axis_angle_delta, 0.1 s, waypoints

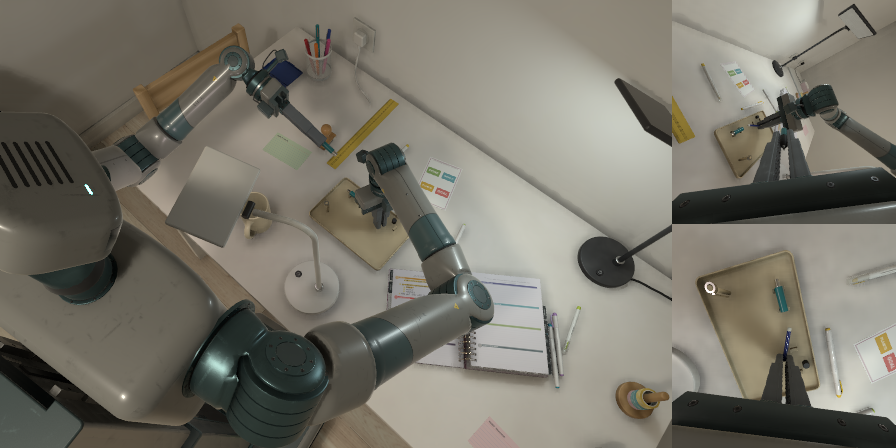R 571 -157 30, -4 -8 -100, 84 -53 0, 6. L 592 42 225, -8 -92 -38, -33 -33 88, 12. Base. Camera 61 -329 1120, 37 22 -90, 53 -85 1

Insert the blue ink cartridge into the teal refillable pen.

right position: 0.9 -1.6 4.8; rotation: 0.03 -0.56 0.82 13.3; gripper: 0.0
left position: 0.0 0.0 0.1; gripper: 0.0
base: 0.0 0.0 0.0
